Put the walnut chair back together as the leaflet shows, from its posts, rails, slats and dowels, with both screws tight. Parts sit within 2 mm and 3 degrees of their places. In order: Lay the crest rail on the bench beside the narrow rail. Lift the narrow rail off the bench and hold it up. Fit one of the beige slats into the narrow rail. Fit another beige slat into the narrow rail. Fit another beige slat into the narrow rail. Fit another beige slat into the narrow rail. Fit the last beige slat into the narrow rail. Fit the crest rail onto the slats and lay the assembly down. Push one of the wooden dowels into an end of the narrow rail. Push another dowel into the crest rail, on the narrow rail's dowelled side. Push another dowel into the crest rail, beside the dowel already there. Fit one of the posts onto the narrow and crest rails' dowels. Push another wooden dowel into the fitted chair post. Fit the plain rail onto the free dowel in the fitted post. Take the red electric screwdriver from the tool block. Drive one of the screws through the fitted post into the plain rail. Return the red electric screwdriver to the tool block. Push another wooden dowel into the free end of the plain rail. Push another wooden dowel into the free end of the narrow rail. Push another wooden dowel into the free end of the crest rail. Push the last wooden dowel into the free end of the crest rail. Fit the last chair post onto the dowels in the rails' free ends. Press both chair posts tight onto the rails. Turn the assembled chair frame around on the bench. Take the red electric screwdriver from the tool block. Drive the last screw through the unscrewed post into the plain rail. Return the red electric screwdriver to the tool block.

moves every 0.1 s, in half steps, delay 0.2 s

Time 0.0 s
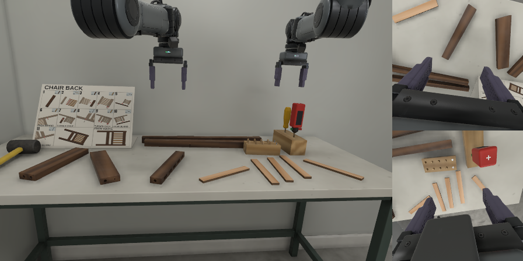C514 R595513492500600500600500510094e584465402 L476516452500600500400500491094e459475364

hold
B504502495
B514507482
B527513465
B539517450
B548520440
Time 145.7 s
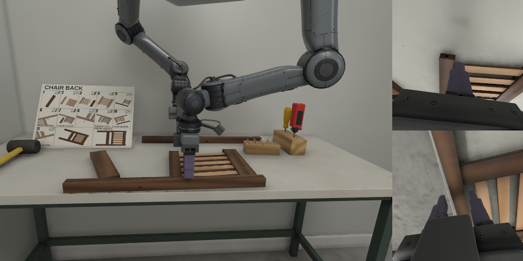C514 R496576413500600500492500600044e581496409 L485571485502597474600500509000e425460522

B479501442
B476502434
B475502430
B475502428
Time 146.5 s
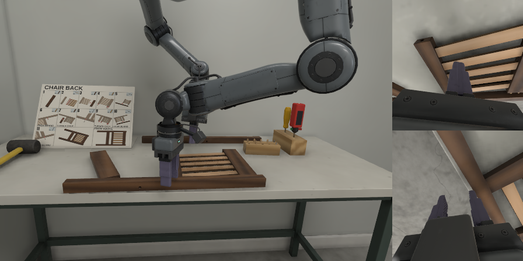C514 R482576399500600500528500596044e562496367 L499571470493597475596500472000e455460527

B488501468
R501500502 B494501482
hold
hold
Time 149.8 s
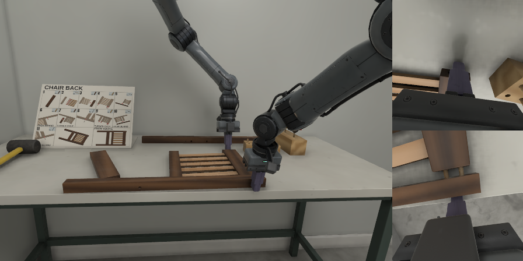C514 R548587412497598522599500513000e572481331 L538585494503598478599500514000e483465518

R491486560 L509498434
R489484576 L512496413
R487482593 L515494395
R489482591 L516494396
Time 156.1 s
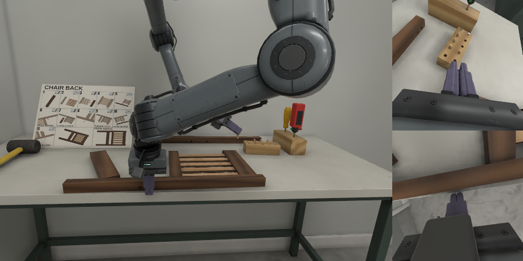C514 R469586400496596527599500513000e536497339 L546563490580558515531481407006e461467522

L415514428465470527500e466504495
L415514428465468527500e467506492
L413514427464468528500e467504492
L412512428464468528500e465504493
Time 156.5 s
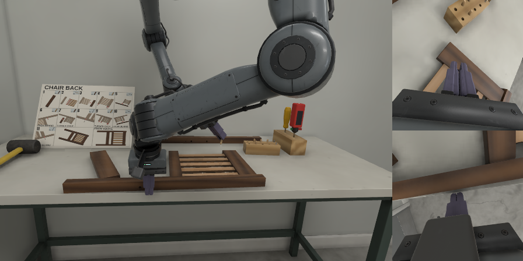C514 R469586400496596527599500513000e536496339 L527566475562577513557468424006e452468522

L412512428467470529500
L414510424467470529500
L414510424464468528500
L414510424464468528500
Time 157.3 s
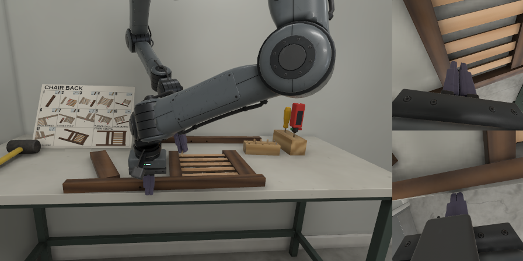C514 R469586400496596527599500513000e536496339 L488570442522596486595475479006e436470516

L422506427467472526500
L435504440471476522500
L452502457479482518500
L475502477489490509500
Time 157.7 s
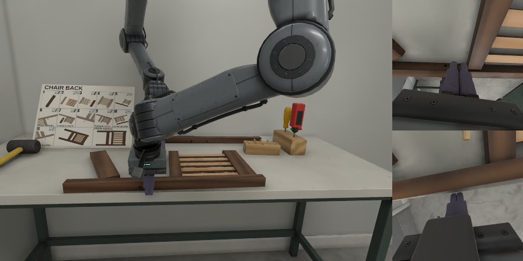C514 R469586400496596527599500513000e536496339 L470572426508593465600493506006e431472513

L493500492
hold
hold
R498500504 L501518502
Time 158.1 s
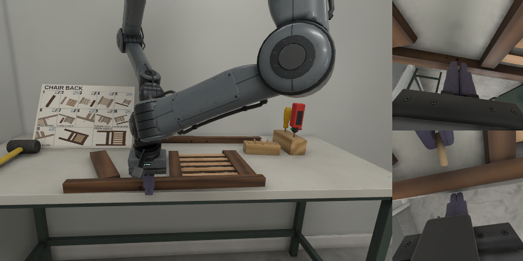C514 R469586400496596527599500513000e536496339 L466572422505591459599500513006e428472511

R498500507 L501536502497500500500
R498500510 L501544502
R499500508 L500546503
R500500506 L501542502
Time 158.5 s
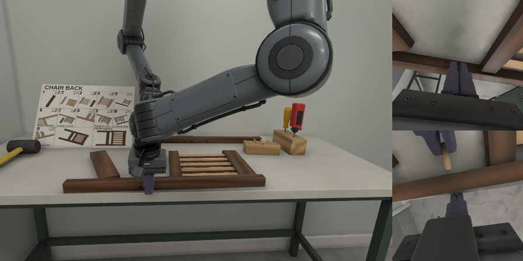C514 R469586401496596527599500513000e536496340 L466577422505591458599500513006e429474510

L501536502
L500520497
L501508492
L501502489
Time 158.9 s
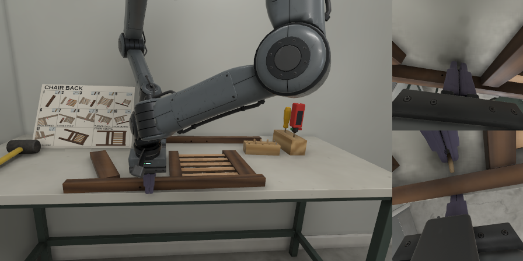C514 R469586402496596527599500513000e535497340 L466585422506591458599500513006e431477507

R500500500 L502500490
R500500503 L501498492
R498500507 L501500489
R498498507 L501498486
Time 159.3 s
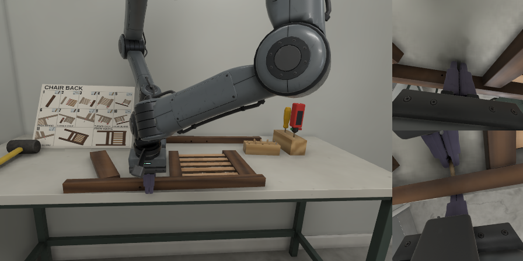C514 R469586403496596527599500513000e535497340 L466586420505591458599500513006e432479505

R499498508 L502498487
hold
L501498489
hold
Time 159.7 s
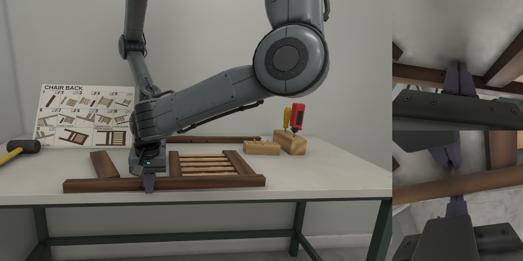C514 R469586403497597526599500513000e535497341 L466586419505591459599500513006e432479505

hold
R499496514 L503498482
R497496518 L503498473
hold
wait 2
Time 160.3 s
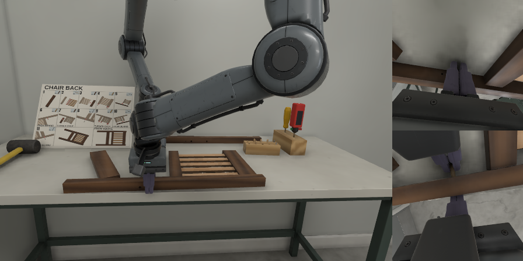C514 R468586403497597525599500514000e535497341 L466586418505591460599500513006e432480504

hold
R499496511 L501496486
R501496504 L501496492
R502494496 L500496497
R502486487 L500494503496502498514
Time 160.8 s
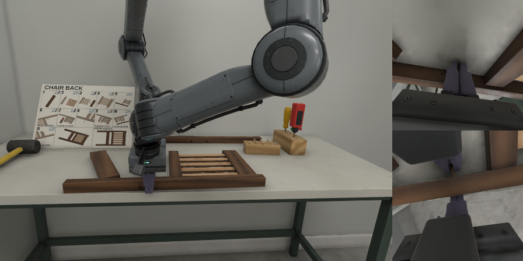C514 R468586403497597525599500513000e535497341 L466586418505591460599500513006e432480504

R502462487 L500496506
R502440496e528498508
R500438500
R500450500
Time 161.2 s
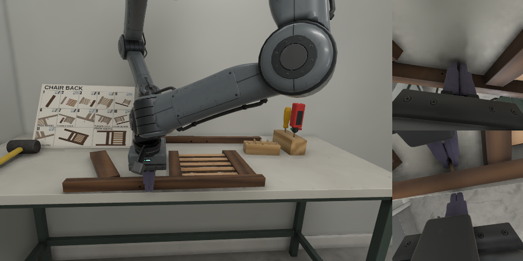C514 R469581401496596527599500513000e537496339 L466586418506591458599500512006e432479504

R499472498
L498498501
L498484504e502492511
L498468510
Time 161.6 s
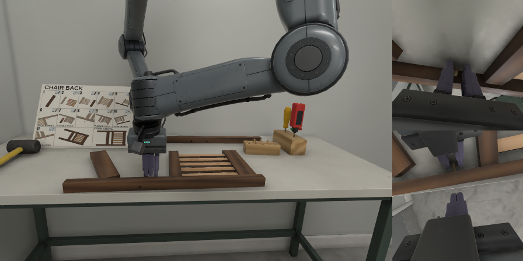C514 R469571401496596527599500513000e541496342 L466585419506590458599499512020e432479505

L499454511
L499444508
L498452504
L498466501
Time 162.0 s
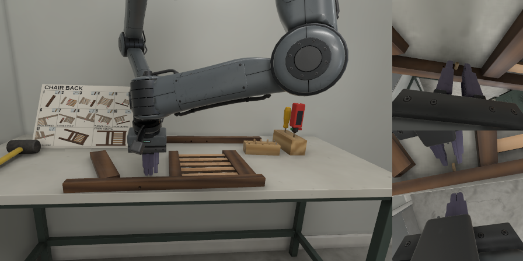C514 R469571401496596527599500513000e541496342 L466579420506590458599499512020e430476508

L500482500
hold
hold
hold
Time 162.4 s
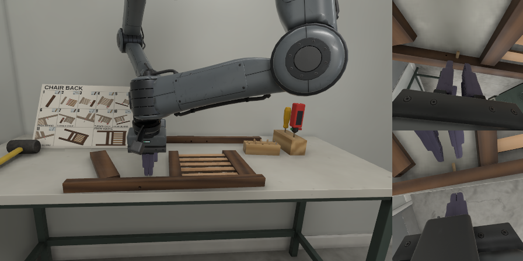C514 R469571401496596527599500513000e541496342 L466571421506590458599499512020e428472511

B500502505
B502507519
B503513537
R500500506 B504518551
B504520555
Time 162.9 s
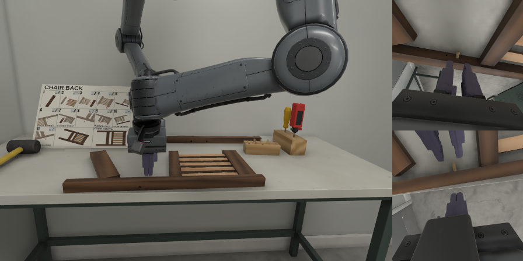C514 R468571401496596527599500515000e542496345 L465571421507590458599499515020e425472511

L499500498 B504518549
B503513535
B501506516
hold
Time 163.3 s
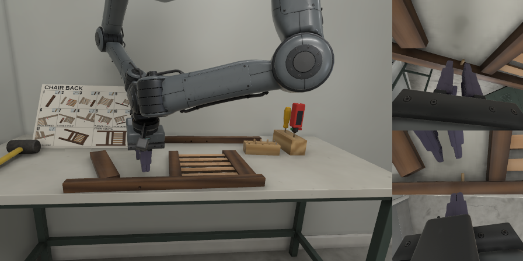C514 R465571407492596526595500531000e546496362 L458571426513590459595500530020e405472508

hold
hold
R498500501
hold
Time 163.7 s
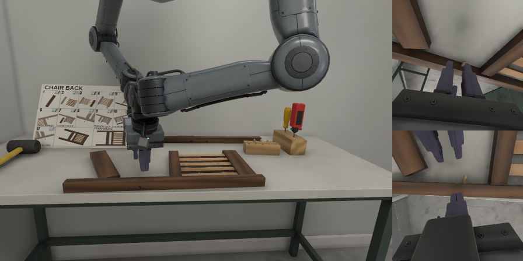C514 R464571407491596525594500533000e547496365 L457571426514590460595499532020e402472507

hold
L482488513504498502540
L460476527508496503540
L432484543514494507540
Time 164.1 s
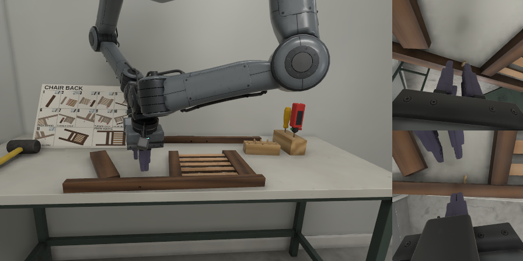C514 R464571407491596525594500533000e546496365 L457571427514591460595499533020e402472507

L416496556522490510540
L409502560525488510540
L407502561525488510540
L407502561525488513527
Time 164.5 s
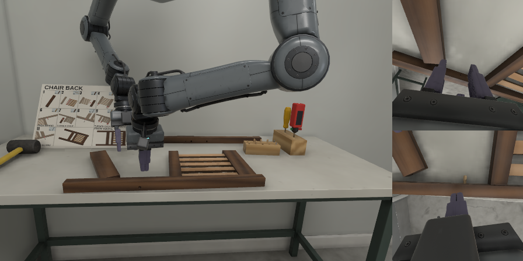C514 R464571407491596525594500533000e547496365 L442568437511596473592500538050e392463510

L410502561525488513500
L410508558525488510500
L417516553522490510500
L445532537514494507500e500504497
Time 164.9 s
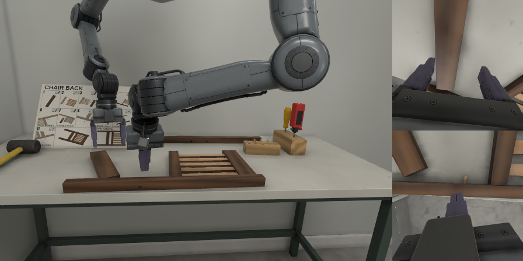C514 R464571407491596525594500533000e547496365 L421568451503600491588501547084e384453510

L474540519
L495528507
hold
hold
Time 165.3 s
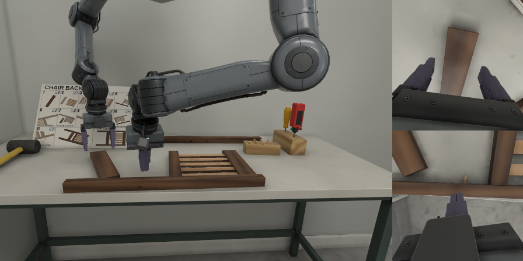C514 R464571407491596525594500533000e546496365 L411575458500600500587500550084e382452509

hold
L511506482
L523512462
L534516444
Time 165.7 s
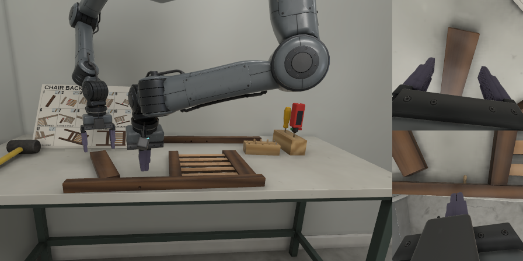C514 R464571407491596525594500533000e547496365 L411576457500600500587500550084e383453509

L534520442
L526528454
L516536473
L506536489
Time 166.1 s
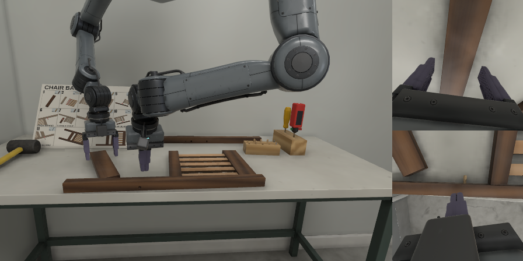C514 R464571407491596525594500533000e546496365 L418580445500600500587500550084e386462503

L503532497
L500518500
L500506500
hold
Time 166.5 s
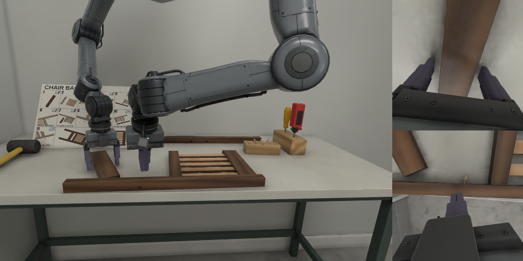C514 R464571407491596525594500533000e546496365 L419587443500600500587500550084e389469499

L500500500500500500460
L500500500500500500460
L500500500500500500460
hold
L500500500500500500460
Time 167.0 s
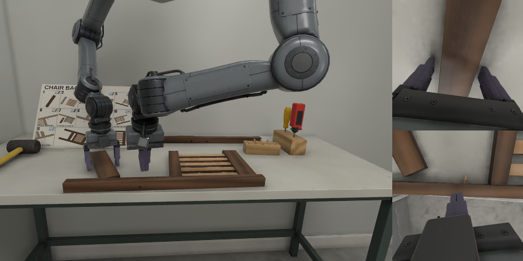C514 R464571407491596525594500533000e547496365 L419587443500600500587500550079e389469499

L500500500500500500460
L500500500500500500490
L500500500500500500490
L500500500500500500490
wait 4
R505504485500516500500 L500472500
R511512470499530498500 L503446500500494500500
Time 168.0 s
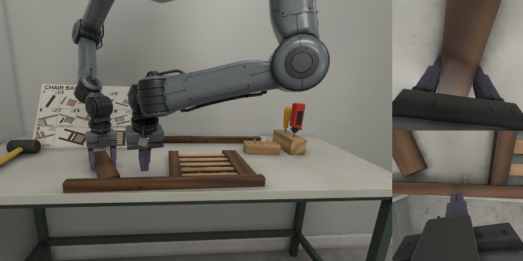C514 R464571407491596525594500533000e547496365 L419587443500600500587500550060e389469499

R507540468497528500500 L511446504500470500500e486474515
R505568475498520501500 L525460508502446499500
R507568486500512500500 L536478511502434499500
R502550499 L535492507500430500500
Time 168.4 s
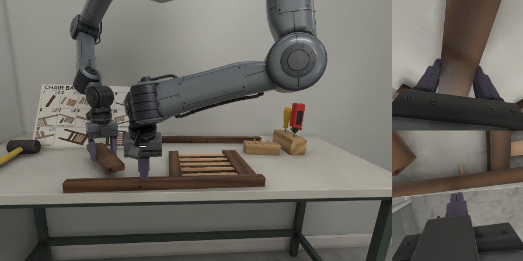C514 R465577402496597525599500516000e543496362 L421578444500600500578500563060e387465501

R498526504500500500500 L535498510500430500500
L536500511499430498500
L535500510499430498500
L535500510500430500500
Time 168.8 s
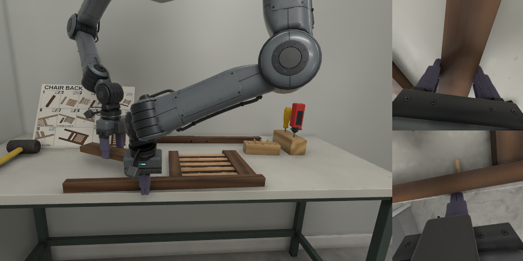C514 R466586401497597526599500513000e540496358 L429576446500600501535500594060e385464499

L535500510500430500500e498510486
L535498510500430500500e498508486
L535498510500430500500
L535500510500430500500
